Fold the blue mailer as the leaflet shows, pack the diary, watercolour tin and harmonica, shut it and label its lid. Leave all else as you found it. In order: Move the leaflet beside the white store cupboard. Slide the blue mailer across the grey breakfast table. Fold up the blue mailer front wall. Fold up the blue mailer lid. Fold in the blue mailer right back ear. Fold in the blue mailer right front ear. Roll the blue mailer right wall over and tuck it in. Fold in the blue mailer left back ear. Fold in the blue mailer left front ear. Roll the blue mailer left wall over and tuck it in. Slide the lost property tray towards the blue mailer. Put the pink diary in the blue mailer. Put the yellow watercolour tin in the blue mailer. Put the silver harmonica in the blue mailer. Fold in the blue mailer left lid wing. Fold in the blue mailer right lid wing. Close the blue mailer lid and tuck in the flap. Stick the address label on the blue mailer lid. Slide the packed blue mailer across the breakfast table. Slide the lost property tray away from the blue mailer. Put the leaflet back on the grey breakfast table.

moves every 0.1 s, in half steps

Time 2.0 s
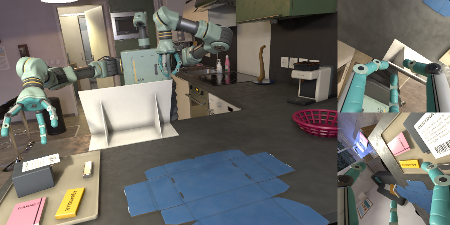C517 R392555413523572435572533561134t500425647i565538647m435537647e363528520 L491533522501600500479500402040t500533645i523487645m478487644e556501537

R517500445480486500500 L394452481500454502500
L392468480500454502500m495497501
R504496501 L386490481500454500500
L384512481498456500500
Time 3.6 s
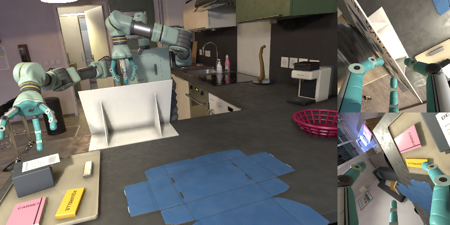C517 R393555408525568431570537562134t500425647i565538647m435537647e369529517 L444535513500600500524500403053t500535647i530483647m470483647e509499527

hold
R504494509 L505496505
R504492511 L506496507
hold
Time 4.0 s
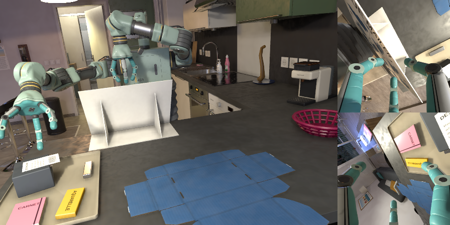C517 R393555408525568431570537561134t500425647i565538647m435537647e369529518 L445535513500600500524500403053t500535647i530483647m470483647e509499527

hold
hold
hold
L502518500509500502500t500495500i496502500m504502500
L502538498520500506500
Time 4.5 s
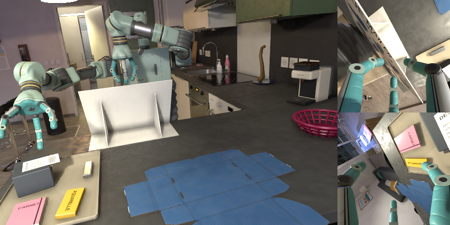C517 R393554409525568431570537562134t500425647i565538647m435537647e368529518 L444536513500600503524503403049t500532647i528484647m472484647e509500526

L502548498530500508500t500494500i496502500m504502500
L502544502537500509500t500496499i495503499m504503499
L500538510539500510500t500488496i485509494m515509494
L499532515537500511500t500496499i496502499m504503499
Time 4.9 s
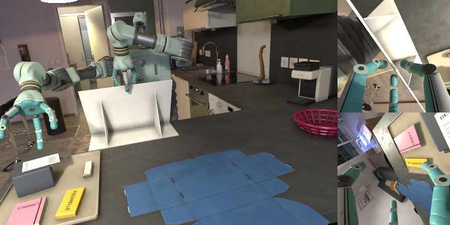C517 R393555408525568431570537562134t500425647i565538647m435537647e368529518 L444545514494597525524526406027t500523645i518490644m482490644e510509524

L499520513526500507500t500502501i503498501m497498501
Lt500506502i507496503m493496503
hold
hold
hold
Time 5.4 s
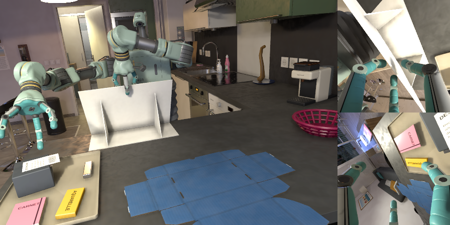C517 R393554409525568431570537562134t500425647i565538647m435537647e368529518 L444546515492594534523534409039t500528646i524486646m476486646e509513523

Lt500496500i497502500m503502500
Li496502500m504502500
Lt500496500i496502500
R503496505 Lt500496500i496502500m504502500
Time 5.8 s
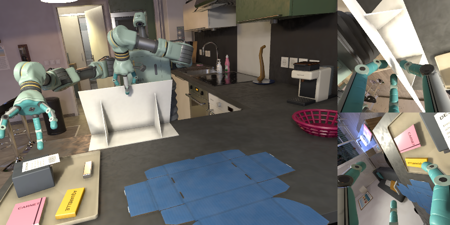C517 R393554408525568431570537562134t500425647i565538647m435537647e368529518 L444546515492594533523534409031t500523646i520488646m479488646e509513523

Lt500496500i496502500m504502500
Lt500496500i496502500m504502500
Lt500496500i496502500m504502500
Lt500496500i496502500m504502500
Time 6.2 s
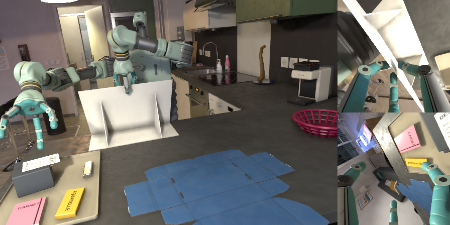C517 R393554409525568431570537562134t500425647i565538647m435537647e368529518 L444546515492594533523534409021t500518646i516491646m484491646e509513523

Lt500496500i496502500m504502500
Lt500496500i496503500m504502500
Lt500496500i496503500m504502500
Lt500496500i496503500m504503500
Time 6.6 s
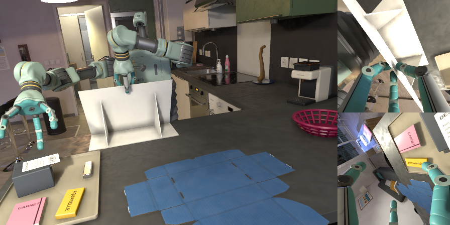C517 R393554408525568431570537562134t500425647i565538647m435537647e368529518 L444546515492594533523534409010t500513646i511494647m488493647e509513523

Lt500496500i496502500m504503500
Lt500501500i495502500m504503500
Lt500501500i495503500m505503500
Li495503500m505503500
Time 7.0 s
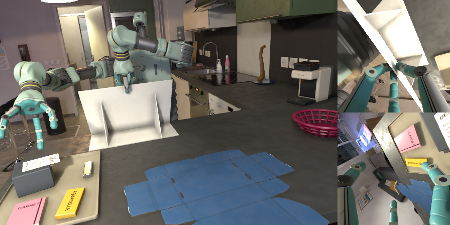C517 R393554409525568431570537562134t500425647i565538647m435537647e368529518 L444546515492594533523534409004t500513647i507495648m492496647e509513523

L503498504t500495498i494504496m506503496
Lt500486493i484510488m516509488
Lt500478488i475515479m525514479
Lt500477486i473516476m527515477
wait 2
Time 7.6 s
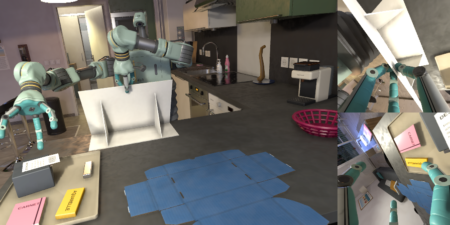C517 R393554408525568431570537562134t500425647i565538647m435537647e368529518 L444547515492594534523535409000t500511646i505496646m495497646e509513523

L503498504
R503498505e511498496 Le500498500
Re511494496 Le502496500
Re509490496 Le502494498
Re509486496 Le502494498
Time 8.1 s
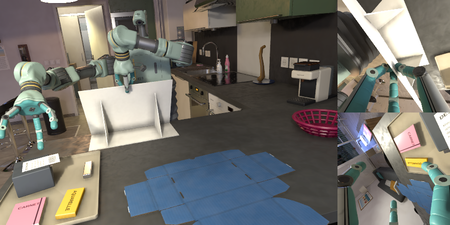C517 R393555408525568431570536562134t500425647i565538647m435537647e368528518 L444546515492594534523535409000t500511646i505497646m495497646e510512523

Re510484498 Le501494496
Re510482498 Le503492495
Re510480498 Li474516477e503490495
Re510480500 Le504488499
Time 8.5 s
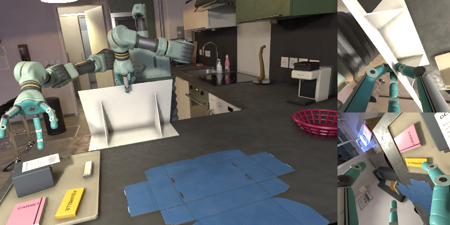C517 R393554408525568431570537562134t500425647i565538647m435537647e367525519 L444546515492594534523535409000t500511646i505497646m495497646e511511522

Re512480498 Le504490497
Re514482497 Le502490500
Re513480495 Le502492498
R501496506e513486495 Le502494498
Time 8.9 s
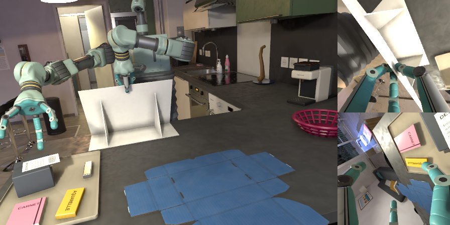C517 R393555408525568431570537562134t500425647i565538647m435537647e367522519 L444546515492594534523535409000t500511646i505497646m495497646e511509522

Re513488493 Le500496498
hold
hold
R503496505
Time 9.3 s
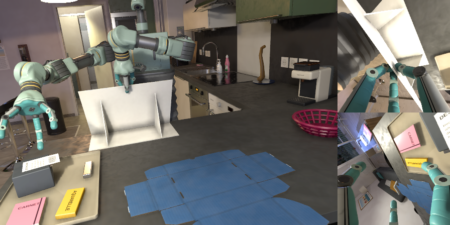C517 R393555408525568431570536562134t500425647i565538647m435537647e367520519 L444547514492594534523535409000t500511646i505497646m495497646e512508522

hold
hold
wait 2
Rt500495500i504502500m496503500 L499490515498500500500
L496484527496500499500
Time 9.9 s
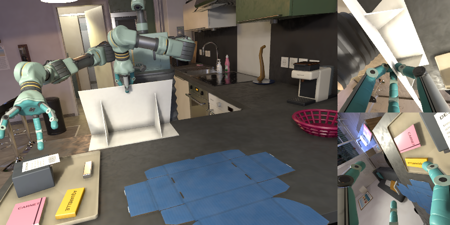C517 R393555408525568431570536562140t500422647i567539646m432539647e367520519 L444546515492594533523534409000t500511646i505497646m495497646e512508522

L493476544492500500500
L489472555489500498500
L485470566487500497500
L483470575487500497500
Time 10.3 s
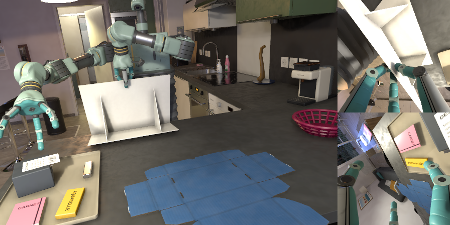C517 R393555408525568431570537562142t500420647i569540646m431540647e367520519 L441542525494596527523528407000t500510646i505497646m495497645e511508522

L482472579487500497500
L482474581487500497500
L483478577487500497500
L486480568489500498500
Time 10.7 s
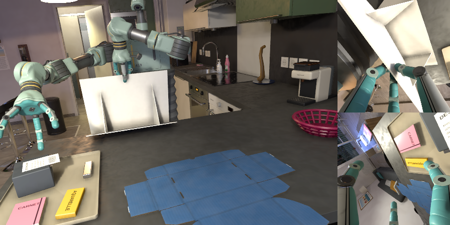C517 R393555408525568431570536562142t500420647i569540646m431540647e367520519 L438538538496598519524519405000t500510646i505497646m495497645e506506522

L491474545494500499500
L504464522498498500500
L551456498500488500500e540484498
L599456485500478500500e593490497
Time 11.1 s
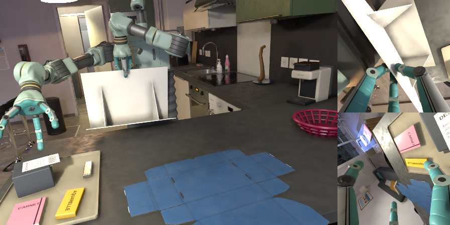C517 R393555409525568431570536562142t500420647i569540646m431540647e368520519 L441533541495598517528518406000t500510646i505497646m495497645e505503522

L623468483500472500500
L620482485500472500500
L610492489500474500500e611496514
L606496490500474498500e617494521
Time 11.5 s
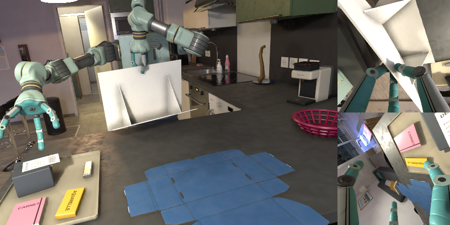C517 R394555408525568431570537562142t500420647i569540646m431540647e368520519 L462530538492598516544518412000t500510646i505497646m495497645e526504523

L611496491500474498500
L616498490500472500500
L625496492500470500500
L630496495500468500500
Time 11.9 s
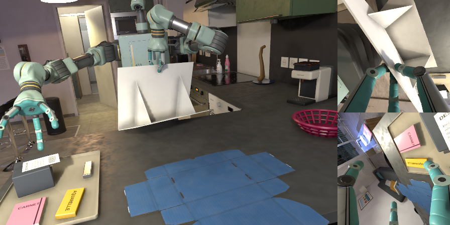C517 R393555408525568431570536562142t500420647i569540646m431540647e367520519 L483530535489598514559518421000t500510646i505497646m495497645e548504529

L633496501502468498500
R508496507 L634496505502468498500
R529502510 L635496509500468498500
R554508513498500498500 L634496515500466500500e615504603
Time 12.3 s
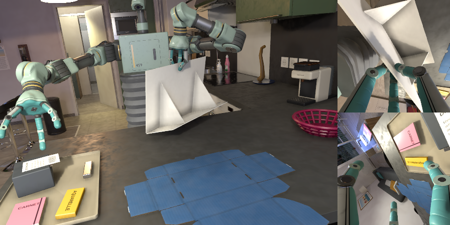C517 R396555409525568431570537561142t500420647i569540646m431540647e367521519 L507530535487598512574517435000t500510646i505497646m495497645e571505543

R575512517496500499500 L633496521500464500500e609508612
R581514518496500499500 L634496527500464500500
R581514518496500499500 L632496534500466498500
R579516516496500499500 L629496542500466498500
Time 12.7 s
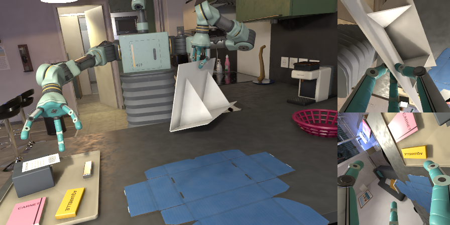C517 R410558411525566429570538561142t500420647i569540646m431540647e369524519 L531530540484598509586518452000t500510646i505497646m495497645e591506565

R577514517 L627496549500466498500
R577514517496500499500 L624498554500464498500
R577514517 L619498559500466500500
R577514517495500497500 L615498564500466500500
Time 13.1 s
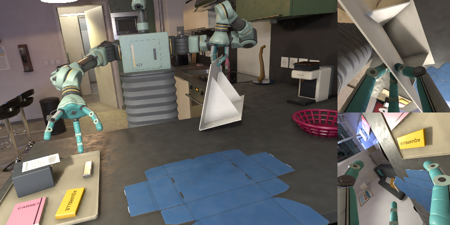C517 R425561413526564428570539560142t500420647i569540646m431540647e374528518 L554530549483598505594518472000t500510646i505497646m495497645e602504592

R579514516 L612498569500468500500
R577516517495500497500 L609498571502468498500
R577516515 L603498573502468498500
R575516515496498499500 L597498574502470498500
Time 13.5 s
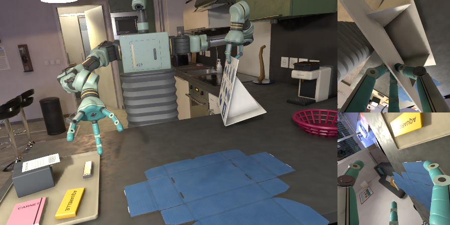C517 R439564416527562426571539559142t500420647i569540646m431540647e381531517 L574531561482598502598518492000t500510646i505497646m495497645e604503618

R575514515496498499500 L593500573500472498500
R573518515496500499500 L588502571500474498500
R573522517 L582502571500474498500
R569530516498500498500 L580502569500474498500
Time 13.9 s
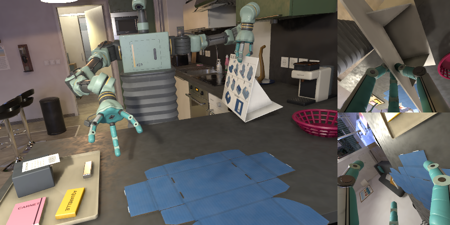C517 R453568418527561425571540558142t500420647i569540646m431540647e390535516 L590532574482598499598518508000t500510646i505497646m495497645e601501638

R563538518e551516498 L587502576500472498500
R559546516e549512498 L592506581500472500500
R557548519e549512500 L568512563502478500500
R555546517e551510500 L532518534
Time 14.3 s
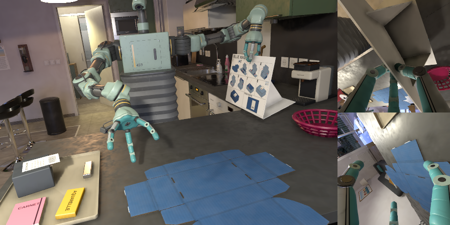C517 R464576421528560425571540558142t500420647i569540646m431540647e398537516 L605534586482598496596518523000t500510646i505497646m495497645e595498652

R537532513e539504500 L506518507
L500516500500500498500
L517512505
L537510513
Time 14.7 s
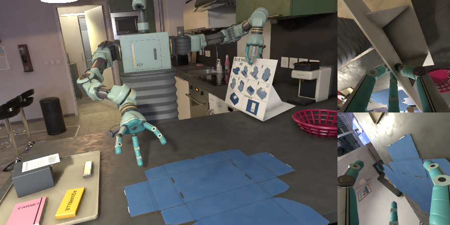C517 R468580421528560425571540558142t500420647i569540646m431540647e402538516 L607538586483598496596518523000t500510646i505497646m495497645e595499653

L559510520
L570512522
L574518523
L572522520e510504480
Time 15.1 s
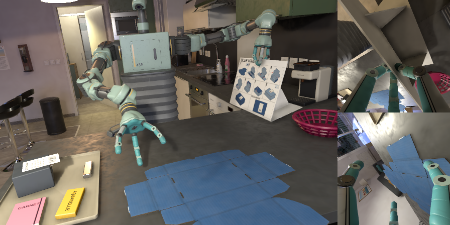C517 R468580422528560425571540558142t500420647i569540646m431540647e402538516 L620541590482598496595518524000t500510646i505497646m495497645e595497652

L565524519e512508477
L557526517e512510477
L546524513e508500480
L533520511e507502484
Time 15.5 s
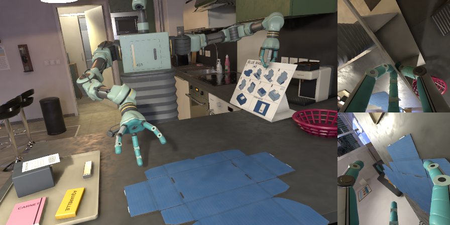C517 R468580421528560425571540558142t500420647i569540646m431540647e402538516 L631545593482598496595519524000t500512647i505497646m495497645e597498649

L520512508
L511504504t500476485
L504502501
hold
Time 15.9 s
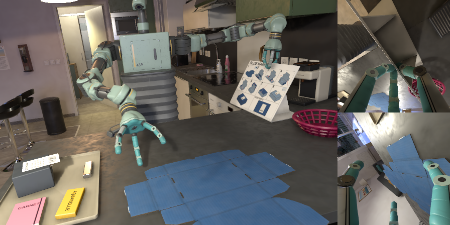C517 R468580421528560425571540558142t500420647i569540646m431540647e402538516 L633546593482598496595518524000t500512647i505496646m495497645e597498648

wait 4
R496498501
R494498499
hold
hold
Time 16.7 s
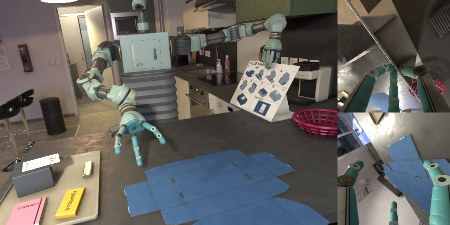C517 R468580421528560425571540558142t500420647i569540646m431540647e402538516 L633546593482598496595518524000t500512647i505496646m495497645e597498648

hold
L498496502
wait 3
L496496503
L496496503500500500500
Lm525515478
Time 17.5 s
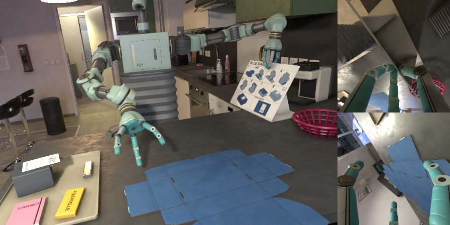C517 R467580421528560425571540558142t500420647i569540646m431540647e402538516 L633546593482598496595519523000t500512647i505496646m495497645e597498648

Li475516477
Li476516477m524515478
Lt500485492i486510488m514510488
Lt500497499i500502499m500502499
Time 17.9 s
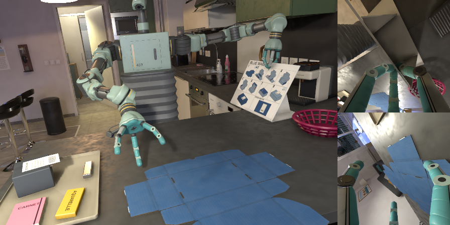C517 R467580421528560425571540558142t500420647i569540646m431540647e402538516 L633546593481598496595519523000t500512647i505496645m494497645e597498648

Lt500501500i505499501m495500501
Lt500503500i506499501m494499501
Lt500503499i506498500m494498500
Lt500505499i508496500m492495500
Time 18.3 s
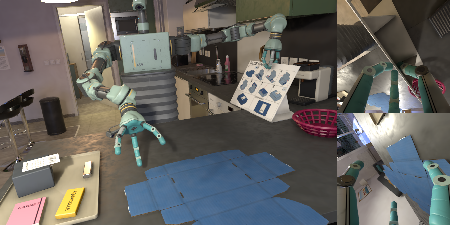C517 R468580421528560425571540558142t500420647i569540646m431540647e402538516 L633546593482598496595519523011t500516647i511495646m488495646e597498648

Lt500514499i514492500m487492500
Lt500520500i519489501m481488501
Lt500524500i523487501m478486501
Lt500525500i524486501m477486501
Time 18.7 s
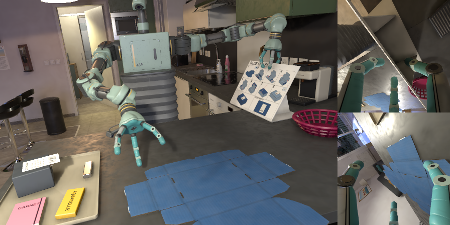C517 R467580421528560425571540558142t500420647i569540646m431540647e402538516 L633546593482598496595519523060t500540647i533482647m467482647e597498648

Lt500525500i524486500m477486500
Lt500526500i524486500m476486500
Li518489499m482489499
hold
